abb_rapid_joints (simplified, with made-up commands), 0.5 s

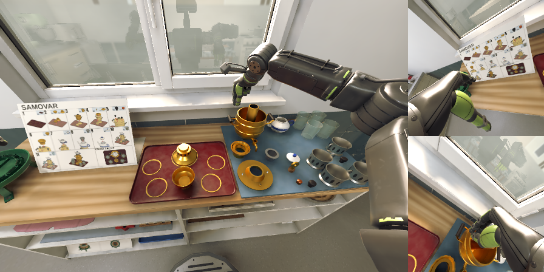R joints 106 37 -96 77 77 -70 44, 635 -205 242, 0 -1 -100, 100 -1 0, 0, tips 15 44 123, 24 52 126, 5 52 125, -10 40 60, -21 40 54. L joints 101 93 -61 124 80 -103 52, 342 440 305, -1 0 -100, -88 -48 1, 96, tips 15 12 123, 21 -106 124, 4 -106 125, -13 -107 122, -28 -104 102. Torso joints 329. Base. Head -6 42. Camera 105 -7 544, 74 -7 -67, -10 -100 0
T_ROB_R: MoveAbsJ [106.4,36.5,-95.9,77.0,76.7,-69.6,44.2], v10, fine, tool0;
T_ROB_R: g_MoveTo 0.0;
T_ROB_R: Set_thumb [14.9,44.4,123.2];
T_ROB_R: Set_index [23.8,52.1,125.9];
T_ROB_R: Set_middle [5.2,51.6,125.3];
T_ROB_R: Set_ring [-9.7,40.3,60.1];
T_ROB_R: Set_little [-20.6,40.0,54.1];
T_ROB_L: MoveAbsJ [101.1,92.8,-61.3,123.5,80.0,-103.4,52.2], v10, fine, tool0;
T_ROB_L: g_MoveTo 96.0;
T_ROB_L: Set_thumb [15.1,12.0,123.1];
T_ROB_L: Set_index [21.1,-105.7,124.2];
T_ROB_L: Set_middle [4.0,-106.2,125.3];
T_ROB_L: Set_ring [-12.5,-106.9,121.5];
T_ROB_L: Set_little [-28.1,-104.4,102.2];
Set_torso [329.1];
Set_base [0.0,0.0,0.0];
Set_head [-5.7,42.1];

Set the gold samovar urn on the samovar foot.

T_ROB_R: MoveAbsJ [105.8,37.3,-95.5,75.4,77.1,-69.0,41.7], v20, fine, tool0;
T_ROB_R: g_MoveTo 13.8;
T_ROB_R: Set_thumb [15.1,27.6,125.8];
T_ROB_R: Set_index [24.9,62.7,127.8];
T_ROB_R: Set_middle [6.1,66.8,127.5];
T_ROB_R: Set_ring [-9.6,41.4,61.9];
T_ROB_R: Set_little [-21.4,40.3,56.2];
T_ROB_L: MoveAbsJ [101.1,92.7,-61.3,123.5,79.9,-103.4,52.2], v10, fine, tool0;
Set_base [-0.1,-0.2,0.0];
